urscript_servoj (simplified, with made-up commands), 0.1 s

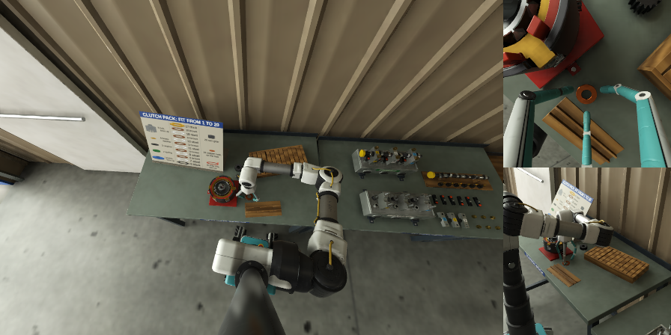R joints 71 14 -97 101 -110 83 -31, 350 87 28, 0 -1 -100, 50 -86 0, 61, tips 0 -37 200, 32 18 199, -32 18 199. Torso joints 462. Base. Camera 39 8 1115, 42 9 -91, 20 -98 0
servoj([1.2468, 0.2358, -1.6903, 1.7594, -1.9246, 1.4537, -0.5329])
rq_move(166)
set_thumb([0.000, -0.037, 0.200])
set_index([0.032, 0.018, 0.199])
set_middle([-0.032, 0.018, 0.199])
set_torso([0.462])
set_base([0.000, 0.000, 0.0000])

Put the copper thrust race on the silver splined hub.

servoj([1.2265, 0.2305, -1.7059, 1.7385, -1.9462, 1.4335, -0.5394])
rq_move(165)
set_thumb([0.000, -0.038, 0.200])
set_index([0.032, 0.019, 0.199])
